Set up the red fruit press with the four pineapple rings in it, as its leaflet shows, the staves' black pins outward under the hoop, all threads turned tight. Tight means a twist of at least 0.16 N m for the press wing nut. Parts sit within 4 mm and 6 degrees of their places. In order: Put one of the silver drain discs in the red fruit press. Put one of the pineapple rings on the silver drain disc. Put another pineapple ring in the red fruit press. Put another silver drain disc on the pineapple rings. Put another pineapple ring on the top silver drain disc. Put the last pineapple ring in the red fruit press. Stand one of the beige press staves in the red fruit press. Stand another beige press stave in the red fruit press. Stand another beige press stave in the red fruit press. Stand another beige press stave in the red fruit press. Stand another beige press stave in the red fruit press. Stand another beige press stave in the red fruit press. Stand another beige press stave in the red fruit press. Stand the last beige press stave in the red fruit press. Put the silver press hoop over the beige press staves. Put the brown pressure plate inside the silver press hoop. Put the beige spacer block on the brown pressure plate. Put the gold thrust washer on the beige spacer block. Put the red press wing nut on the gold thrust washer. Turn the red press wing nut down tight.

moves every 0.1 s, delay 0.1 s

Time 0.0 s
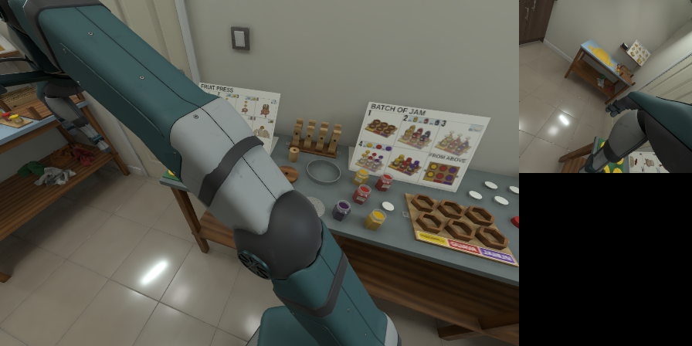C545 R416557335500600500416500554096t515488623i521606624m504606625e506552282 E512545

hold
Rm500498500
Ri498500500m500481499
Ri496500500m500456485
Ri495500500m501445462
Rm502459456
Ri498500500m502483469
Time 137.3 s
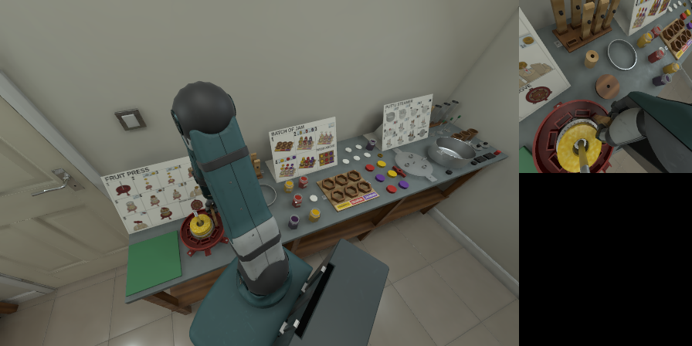C549 R448685356448580471571560536000t521550617i522553576m505553580e478547325 E447549

R500507495503500502500
R500508496502500501500t500502499
R500505498
hold
hold
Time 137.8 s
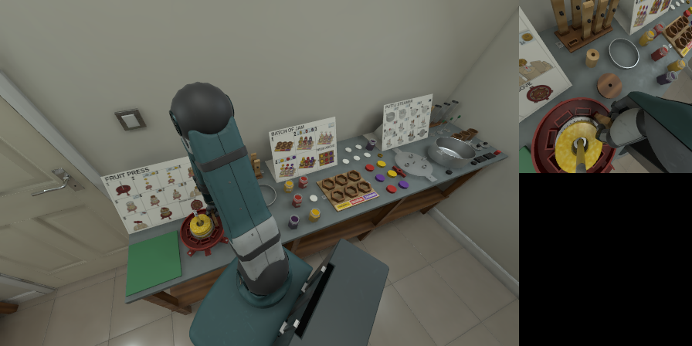C549 R448688354446580473570560538000t521549618i522553576m505553580e477547325 E447549

Rt497496502
Rt498497501
Rt497497501
Rt498498500
Rt499498501
Rt502497501i500501500
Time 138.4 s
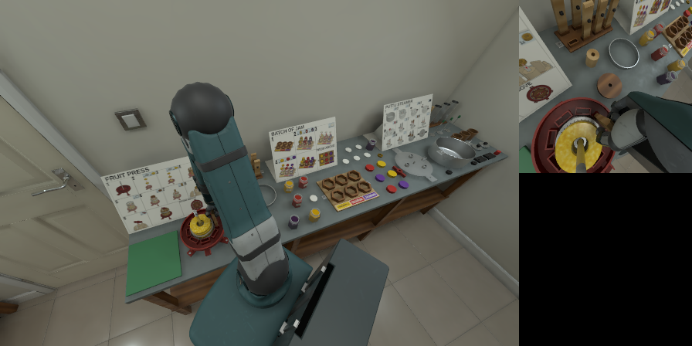C549 R448688354446580473570560538000t518544619i522552576m505553580e477547325 E447549

hold
hold
Rt498496501
hold
hold
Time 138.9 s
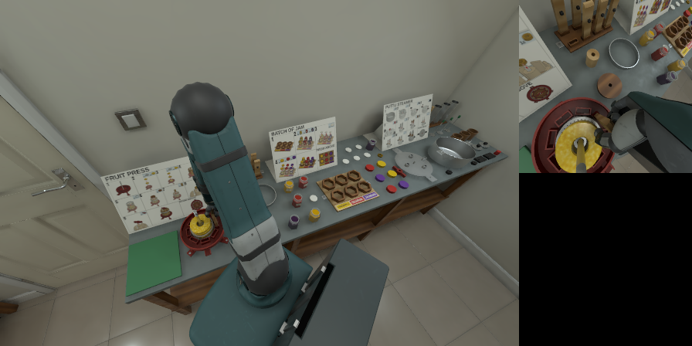C549 R448688354446580473570560538000t519540621i522553576m505553580e477547325 E447549

hold
R500491500t493497502
R500479501500501500500
R500467505500504500500
R499463514500509500500t498499501
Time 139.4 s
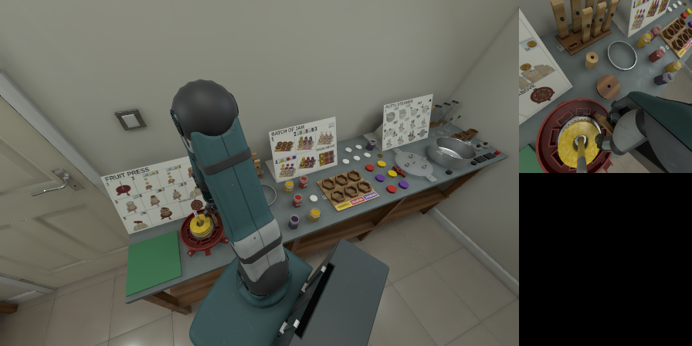C549 R448679355445580475571560537002t512536623i522553576m505553580e481543319 E447549

R498480533500519500500
R498502551499529500500t500499501
R500513560499534500500
R503514560500534500500
R508513558500534500500
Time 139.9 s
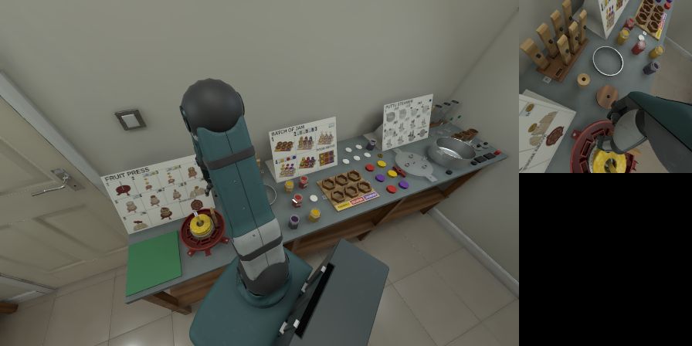C549 R448678382439580504579561497003t511535624i522553576m505553580e481548329 E447549

R512513558500534500500
R515513559500534500500
R517513558501533500500
R520512556501532500500
R523512554500532500500
